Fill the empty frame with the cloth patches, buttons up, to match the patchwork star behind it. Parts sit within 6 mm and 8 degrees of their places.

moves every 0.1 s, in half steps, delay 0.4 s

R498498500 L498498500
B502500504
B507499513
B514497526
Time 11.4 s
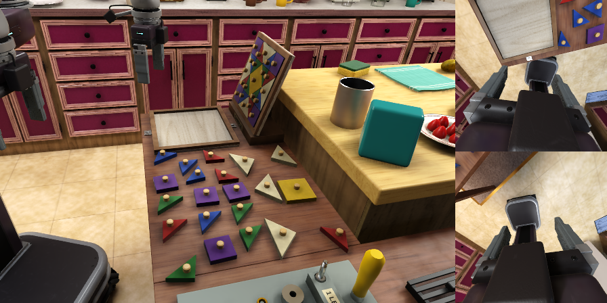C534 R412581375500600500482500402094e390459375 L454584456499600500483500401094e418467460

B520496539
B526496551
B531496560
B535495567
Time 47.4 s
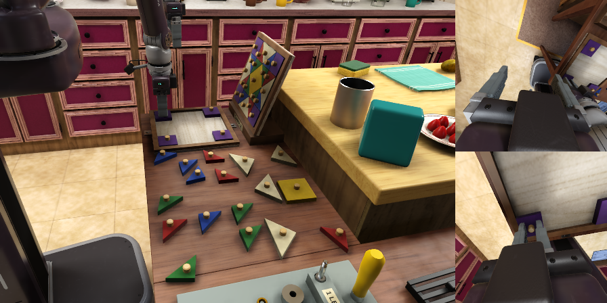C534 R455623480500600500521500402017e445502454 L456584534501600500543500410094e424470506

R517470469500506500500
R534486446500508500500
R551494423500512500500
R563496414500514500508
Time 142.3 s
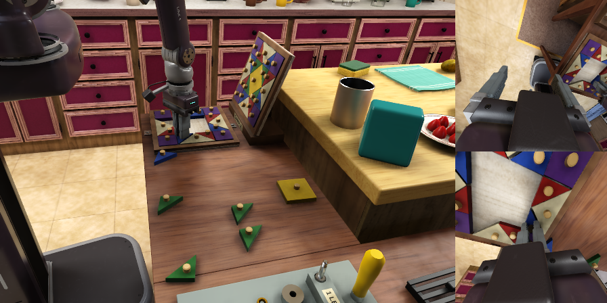C534 R475623447501600500572499431012e461500432 L456584533501600500543500410094e424470506

R498486499
R498462499
R493456487500494500500
R483470465500484500500
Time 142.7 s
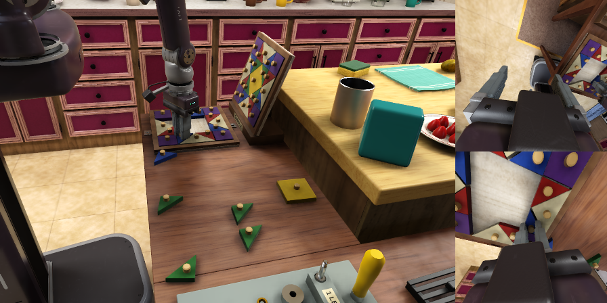C534 R475623447501600500572499430018e461500432 L456584534501600500543500410094e424470506

R473490441500474500500
R461506417500464500500e500494465
R459512417500464500508e494504460 Le500502502
R468510438500472502500e488506462 Le503500503
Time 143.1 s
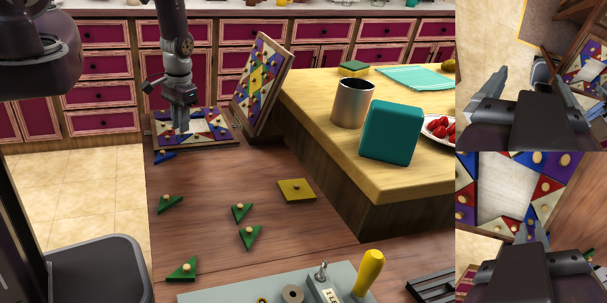C534 R474616446501600500574499433018e459494430 L456584534501600500543500410094e424470506

R481504464500484500500
R492502483498494500500
R497500497
R500500500500500500500
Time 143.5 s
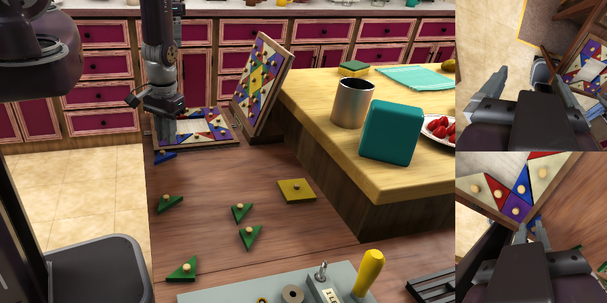C534 R466618430501600500588499453026e458492423 L456583533501600500543500410094e424470506

hold
hold
hold
R500514498
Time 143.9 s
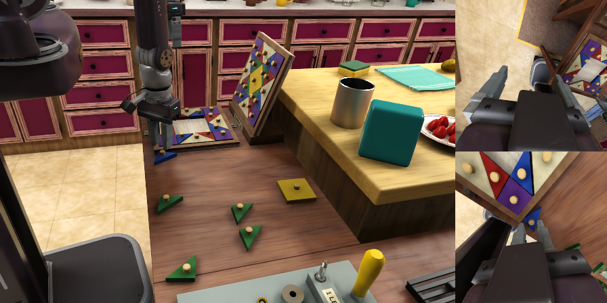C534 R464618427501600500591499458026e456493419 L456584533501600500543500410094e424470507

R500530498
R500530498
R500522498
R498510499
R498504499
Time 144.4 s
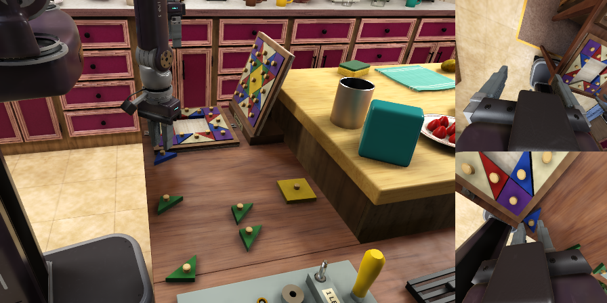C534 R465620426501600500591499458026e457494419 L456583533501600500543500410094e424470507

hold
hold
R498500499
R498498499
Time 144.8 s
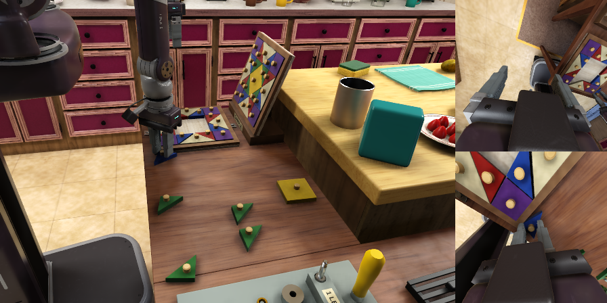C534 R465624427501600501591499458026e457499419 L456583533501600500543500410094e424470507

hold
R500496498
hold
hold
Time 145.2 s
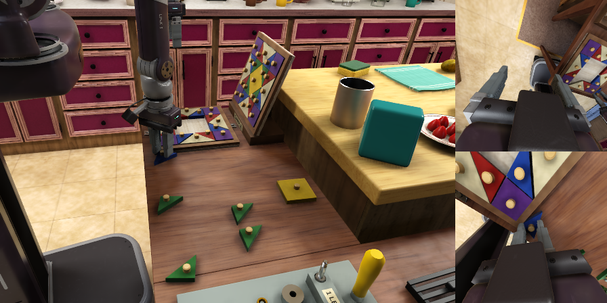C534 R465624427501600500591500458026e457499419 L456584533501600500543500410094e424470507

R498500499500500500474
hold
hold
hold
